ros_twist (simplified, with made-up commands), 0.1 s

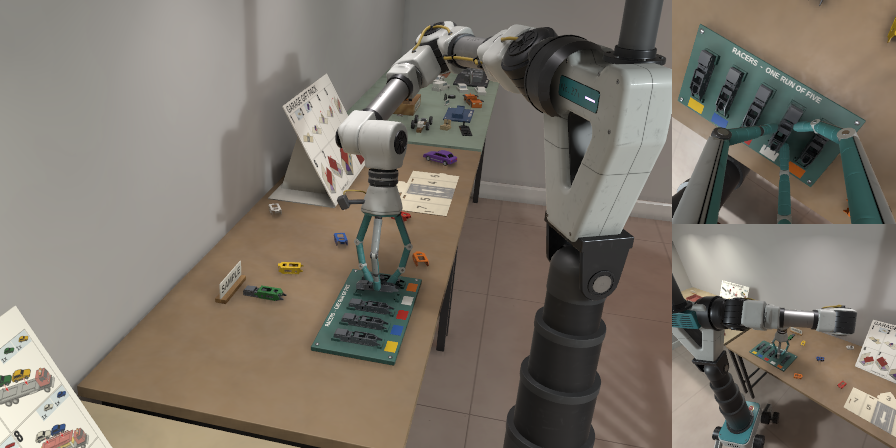R 283 -266 41, 3 19 -98, -44 -88 -18, 28, tips 0 -17 200, 19 12 200, -19 12 200. Base. Camera 641 972 746, -19 -89 -41, -98 19 3

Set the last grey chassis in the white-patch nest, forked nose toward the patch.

twist: {linear: {x: 0.000, y: 0.004, z: -0.014}, angular: {x: 0.08, y: -0.04, z: -0.09}}
gripper: {position: 0.014}
thumb: {thumb_x: 0.000, thumb_y: 0.000, thumb_z: 0.000}
index: {index_x: 0.000, index_y: 0.000, index_z: 0.000}
middle: {middle_x: 0.000, middle_y: 0.000, middle_z: 0.000}
cmd_vel: {linear: {x: 0.000, y: 0.000}, angular: {z: 0.00}}
